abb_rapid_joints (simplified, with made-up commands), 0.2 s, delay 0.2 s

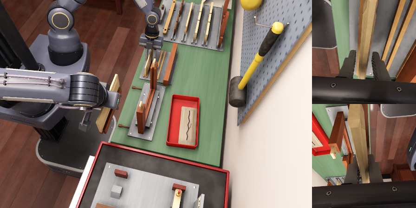R joints 44 15 53 98 -7 72 100, 417 -181 300, 0 44 -90, -100 -1 0, 14. L joints 25 37 10 104 -17 39 86, 445 269 49, 0 -26 -96, 100 1 0, 28. Torso joints 530. Base. Camera 650 -565 972, -10 52 -85, 97 23 3
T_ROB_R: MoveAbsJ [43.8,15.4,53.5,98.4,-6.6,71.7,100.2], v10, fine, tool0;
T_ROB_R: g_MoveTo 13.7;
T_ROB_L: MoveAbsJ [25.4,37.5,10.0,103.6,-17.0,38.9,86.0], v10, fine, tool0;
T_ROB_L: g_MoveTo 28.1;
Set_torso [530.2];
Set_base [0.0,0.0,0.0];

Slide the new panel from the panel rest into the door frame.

T_ROB_R: MoveAbsJ [43.8,15.3,53.5,98.3,-6.6,71.8,100.2], v10, fine, tool0;
T_ROB_R: g_MoveTo 0.1;
T_ROB_L: MoveAbsJ [25.4,38.0,9.7,103.5,-17.2,38.4,86.0], v10, fine, tool0;
T_ROB_L: g_MoveTo 0.2;
